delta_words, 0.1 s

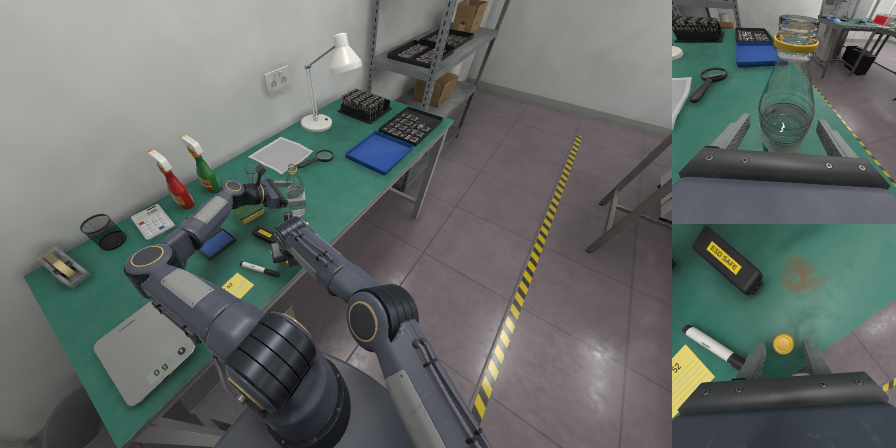R -144 720 474, -17 94 28, 95 8 30, 52. L -145 645 707, 77 40 49, 54 0 -84, 96. Camera 744, 0 76 65, 100 0 0

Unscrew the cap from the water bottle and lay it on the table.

R left 1 up 33 tipaway 0 L left 29 up 5 near 19 tipaway 0
